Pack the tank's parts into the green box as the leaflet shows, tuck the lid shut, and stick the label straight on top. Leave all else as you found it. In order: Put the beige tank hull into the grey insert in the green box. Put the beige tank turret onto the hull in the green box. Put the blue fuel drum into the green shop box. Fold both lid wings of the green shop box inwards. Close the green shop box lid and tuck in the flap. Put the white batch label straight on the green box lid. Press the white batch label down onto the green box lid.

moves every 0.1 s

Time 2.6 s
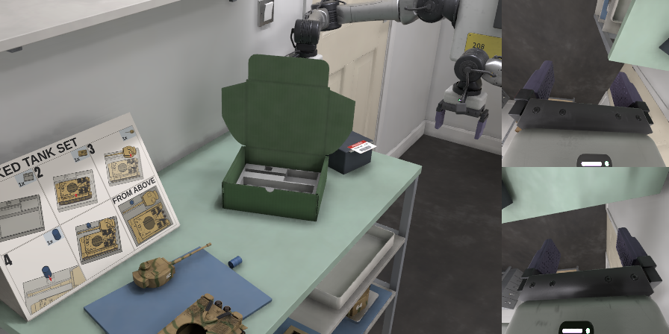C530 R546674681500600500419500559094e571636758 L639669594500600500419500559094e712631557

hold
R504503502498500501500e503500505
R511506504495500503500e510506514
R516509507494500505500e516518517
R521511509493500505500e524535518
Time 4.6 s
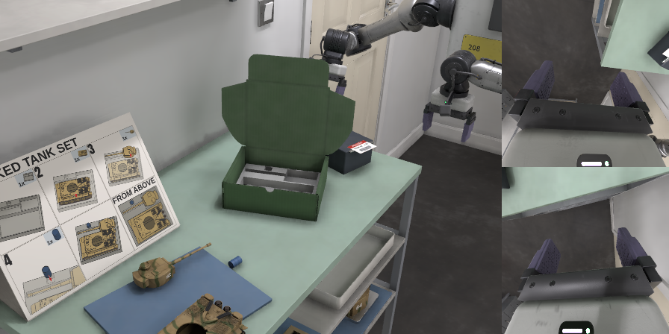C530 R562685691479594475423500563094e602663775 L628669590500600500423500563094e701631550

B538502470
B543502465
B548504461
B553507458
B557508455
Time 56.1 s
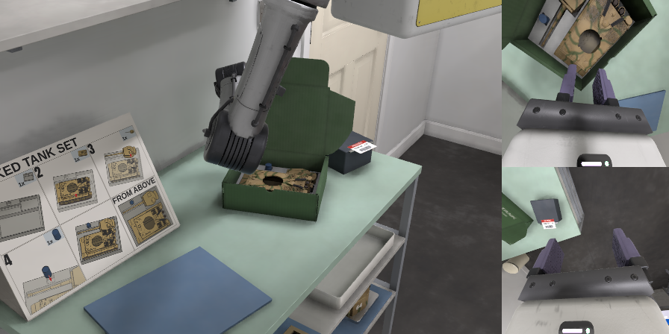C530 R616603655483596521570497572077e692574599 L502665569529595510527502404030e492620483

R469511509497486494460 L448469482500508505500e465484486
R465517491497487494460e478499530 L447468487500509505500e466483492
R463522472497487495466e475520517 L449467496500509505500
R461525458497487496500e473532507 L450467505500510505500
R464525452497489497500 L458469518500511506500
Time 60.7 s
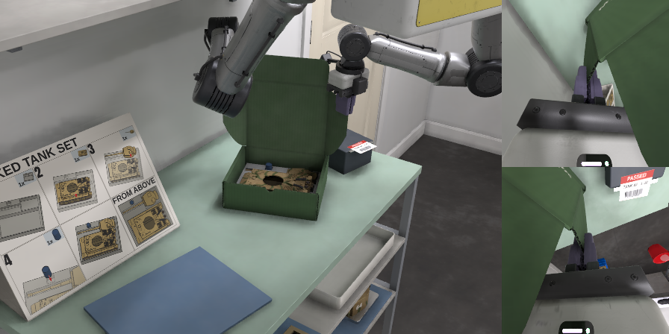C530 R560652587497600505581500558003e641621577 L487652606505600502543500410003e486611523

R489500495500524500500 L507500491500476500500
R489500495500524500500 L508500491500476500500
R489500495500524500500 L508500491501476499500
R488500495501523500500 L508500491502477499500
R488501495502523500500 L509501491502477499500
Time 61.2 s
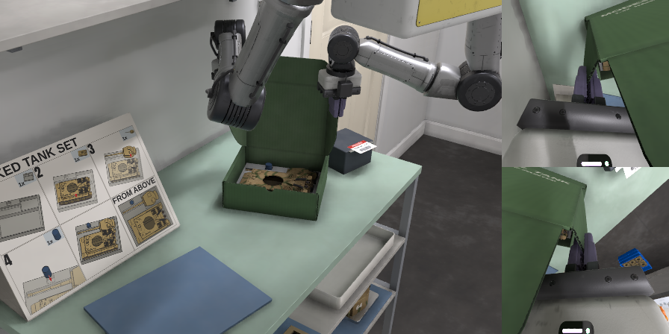C530 R555652585499600506598499522003e632625565 L490652601503600505575500434003e493616517

R488501496502524500500 L509501491503476499500
R487502494504523500500 L509502490504477498500e523512484
R487504492507521500500 L507504488507479497500
R489506488510517500500 L505506485510483496500
R490508485513513499500 L503508483512487495500
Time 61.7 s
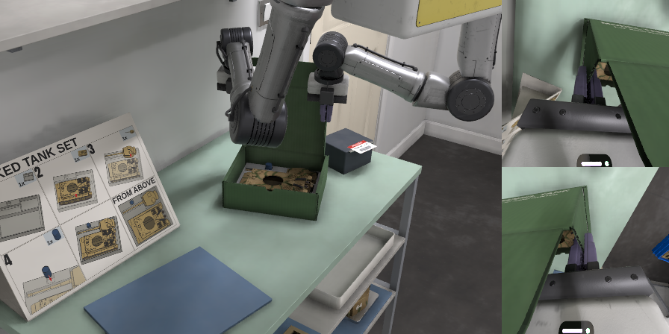C530 R549653581504599515598499480003e623626553 L494653595504599514595501470003e504622507

R492512482516508498500 L500512480516492494500
R493516479518504497500 L497516478519496494500
R494518478519501496500 L495519478519499495500
R495520479519500496500 L495520479519500496500
R496521481519500496500e491499494 L496522481519500496500
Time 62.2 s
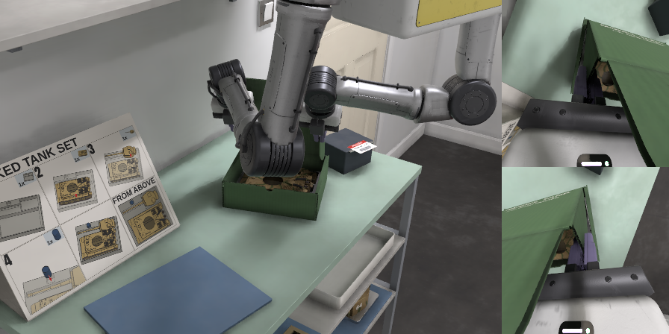C530 R545661571513588546596502470003e620625545 L493661584512588546598497480003e509625482

R496522482518500496500 L497522483519500496500
R497520486516500497500 L497520486516500496500
R497515490511500498500 L498515490512500497500
R498508495506500499500 L498509495506500499500
hold
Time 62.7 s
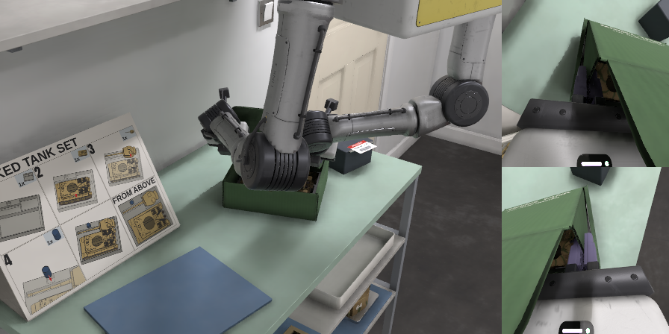C530 R543671564519569570596503471003e614624543 L491671577518569570598496479003e509623469

hold
R500500500
R500501500499500500521 L500501500500500500492
hold
hold
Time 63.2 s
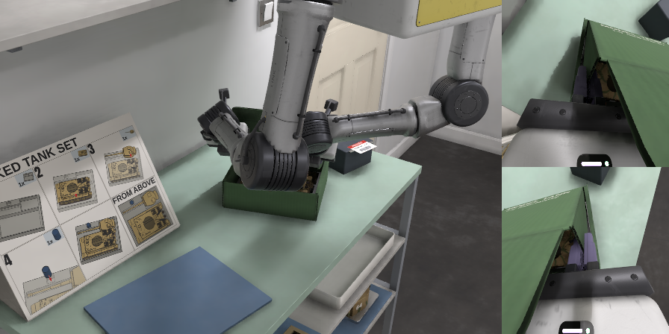C530 R543671564519569570596503471007e614624542 L491671577518569570598497478003e509623469

R500500500500500501500
hold
hold
R500499499
R498491491e500497485
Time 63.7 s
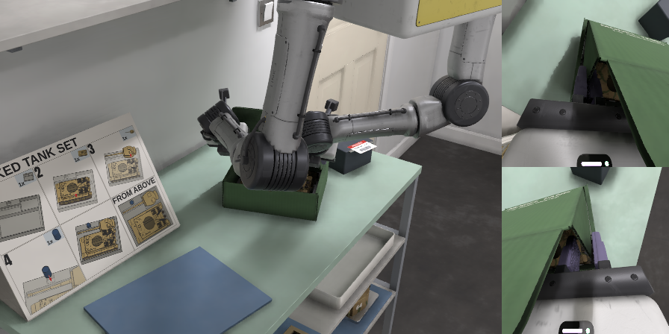C530 R543670563518569570596504471024e614624542 L491671577518569570598497478003e509623469

R496483483500499500506e500495476
R497483481500495500500e505495478
R499487487500489499500e512497485
R501490491501481499500e520500498 L500500500499499500500
R502492494503475499500e527503513
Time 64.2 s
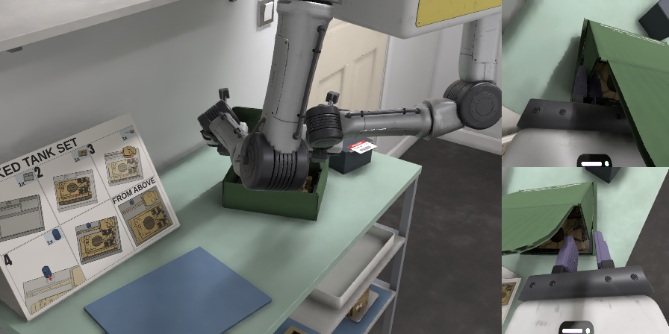C530 R542663556503569572600503492030e619623534 L491671577518569570598497479003e509623469

R503493495505472499500e529503522
R503493496506472499500e527503526
R503492497507472499500
R503492498508472499500
R503492498510473499500
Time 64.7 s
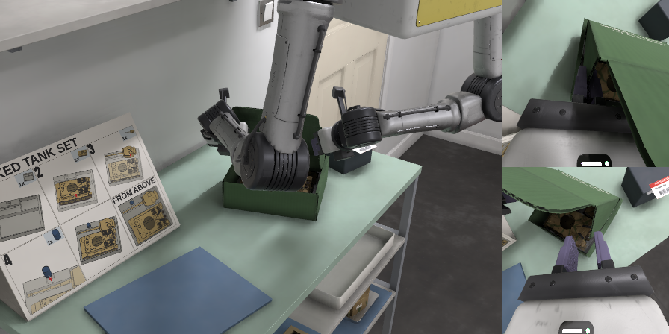C530 R543659554469561573592499539030e634624547 L491671577518569570598497479003e509623469

R503491499512474499500
R504491500513474500500e517497536
R503490501514475500500e515496538
R503491501515476500500e513495536
R503490501516477501500e512494535
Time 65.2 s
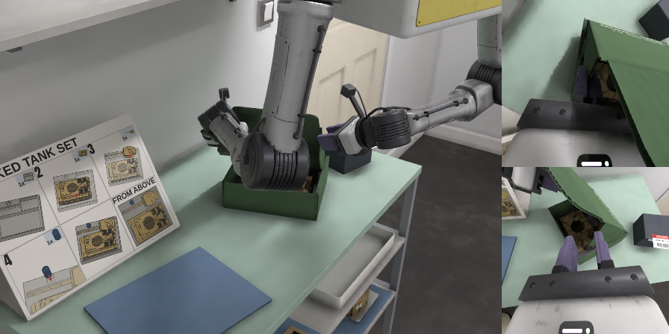C530 R545654554437544564564483575030e643622566 L491671577518569570598497479003e509623469

R503490502518477502500
R502490503519478503500
R501490503520479504500
R500489503520480505500
R498489504521481505500
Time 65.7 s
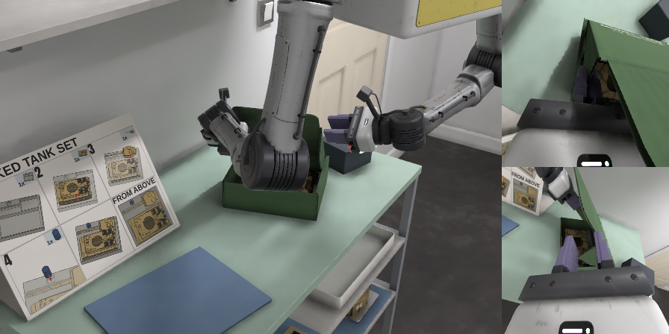C530 R546648555413520544532455584030e648618583 L491671577518569570598497479003e509623469

R497490504521483506500e495491530
R495492504520485507500
R492494504517488506500
R486497504510493504500
R480499505
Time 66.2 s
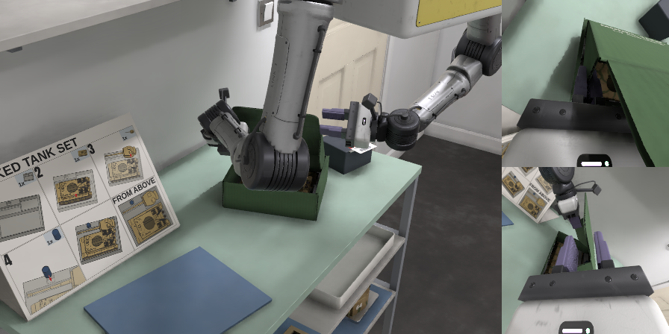C530 R541644557403500525518432571030e644614595 L491671577518569570598497479003e509623469

R477499505
R479500505500500500493
R487500503
hold
hold
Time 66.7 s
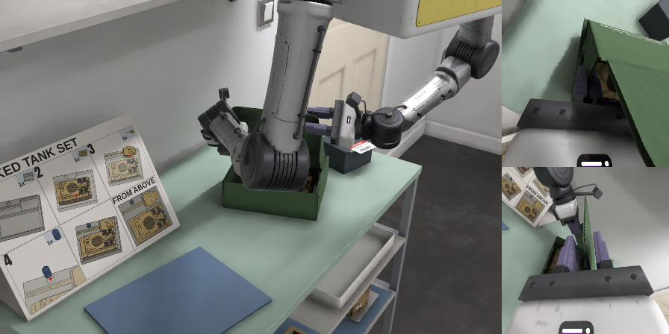C530 R534644559403500525518432571028e639616595 L491671577518569570598497479003e509623469

hold
R500500500500500500493
hold
R500500500500500500494
hold
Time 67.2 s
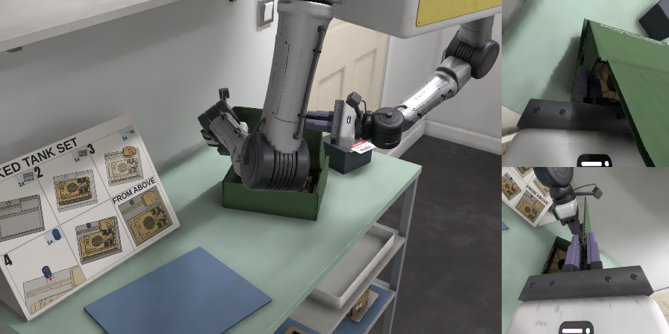C530 R534644559403500525518432571009e639616595 L491671577518569570598497479003e509623469

R500500500500500500497
hold
R500500499500500500497
hold
R500501499
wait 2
L500500500499500500522
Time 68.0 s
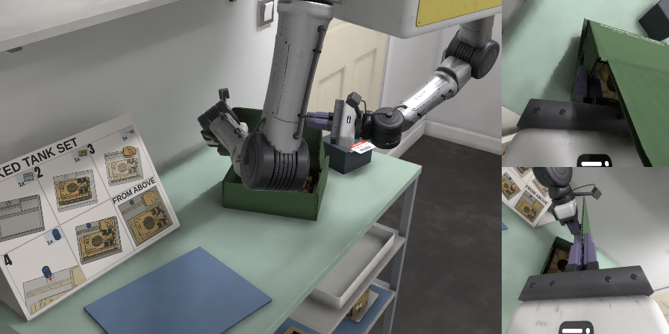C530 R534644559403499525519431570002e639616595 L491671577518569570598496479003e509623469

hold
hold
hold
hold
hold
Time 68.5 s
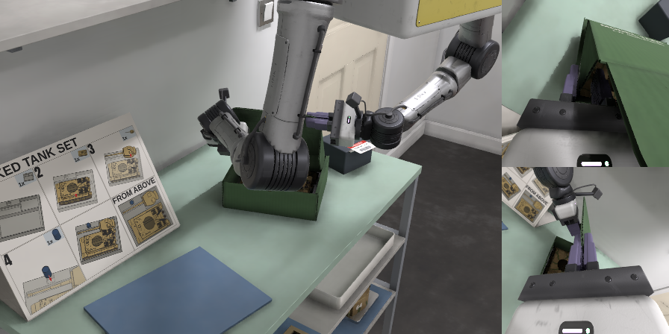C530 R534644559403499525519432570002e639616595 L491671577518570570598496479025e509623469

L499495494
L497486485e502497485
L490483482
L482486489
L471490497501500500540
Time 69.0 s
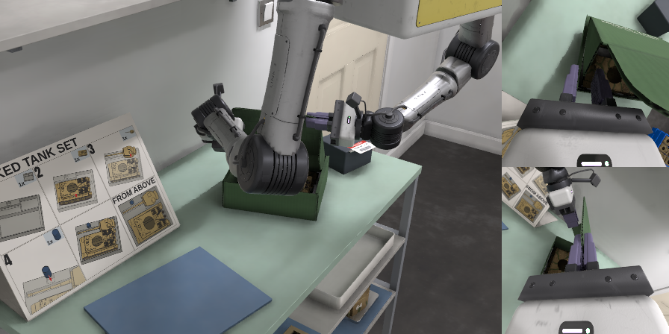C530 R534644559403499525519432571002e639616595 L488666571518570569598496479025e507621464

L463493503501500500540
L465493500499503504540
R500500500 L474489492497509510537
R500502498503500498500 L484486484495513514500
R499504496509500497500 L491484480495515515500
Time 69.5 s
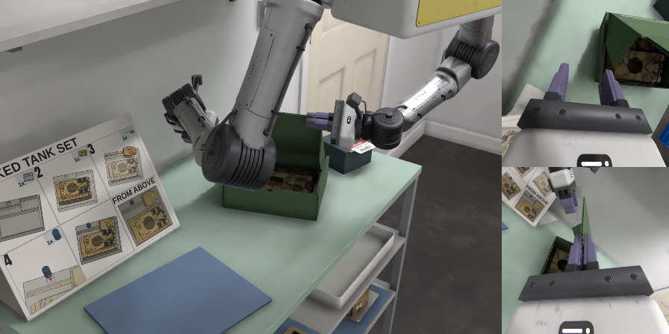C530 R534644559403499525518430569002e639616595 L471659569516574565594508468056e492617462

R499508493516500496500 L498482480496515514500
R498510492521500494500 L503482480496515513500e486487482
R498512492524500494500 L507481481495515512500
R498513492526500494500 L512481483495515512500
R498515492526500493500e492504492 L516481484495515512500
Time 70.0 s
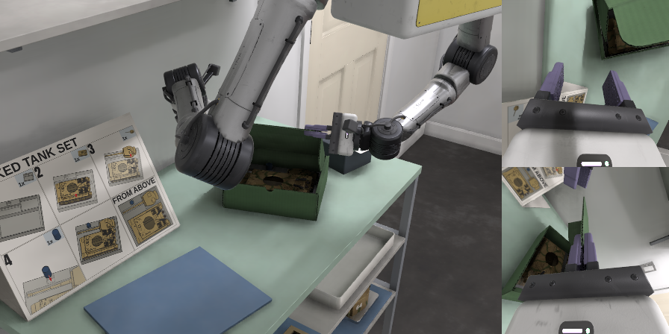C530 R533650555403499525510408538002e636618591 L473649558514583554577526442066e483609453

R499516493526500493500e492504493 L521483486495516511500
R499516494526500494500 L525485489495516510500
R499516495526500494500 L527487491495516510500
R499517495526500494500 L530490493495517510500
R499518495525500494500 L531494495495517510500
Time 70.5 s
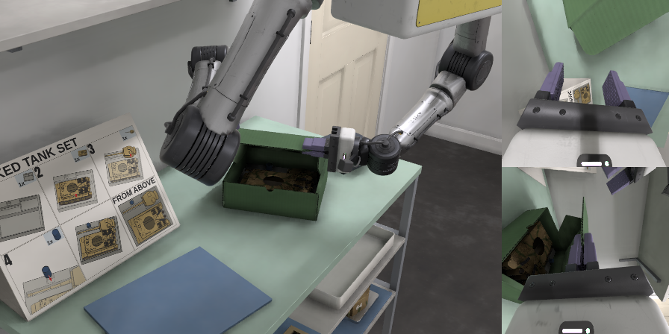C530 R532658551403500524498400491002e632621586 L487641552511590543549533419066e478605451

R499519496525501494500 L531498498495517509500
R499519497526501493500 L532501500494517508500
R500520498526500494500 L531506502494518508500e505511518
R500520498525500494500 L530512504494518508500e508513520
R500521499525500494500 L527519506494518507500
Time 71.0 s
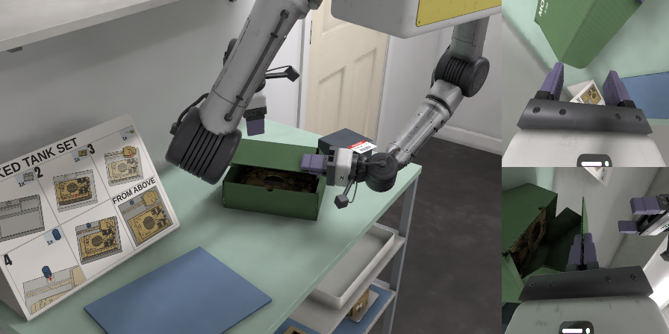C530 R531669550403500525487416447002e628623581 L503644552507595530515529405066e480610459

R500521500525500494500 L523524508494518506500
R500518500523500495500 L518527509494517506500
R500514501518500496500 L514526509495516505500
R500509501511500498500 L510523507496514504500
R500504500505500499500 L505519505496511503500
